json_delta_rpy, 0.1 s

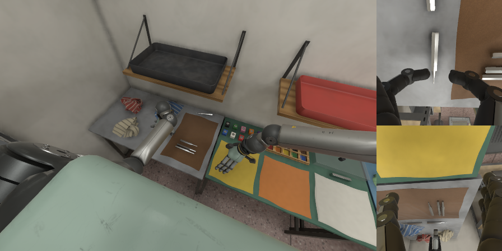R 463 -41 107, 0 34 -94, -100 0 0, 126, tips 0 -75 145, 23 74 147, 0 74 147, -23 74 147. L 511 348 58, 0 7 -100, -15 -99 -7, 26, tips 0 23 129, 23 -102 129, 0 -21 131, -23 -101 131. Base. Head 23 54. Camera 123 28 806, 53 22 -82, 39 -92 0

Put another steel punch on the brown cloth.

{"right": {"position": {"x": -0.1, "y": 0.3, "z": 0.1}}, "left": {"position": {"x": 0.2, "y": 5.3, "z": -9.1}, "rotation": {"roll": -0.1, "pitch": 0.2, "yaw": 0.7}}}
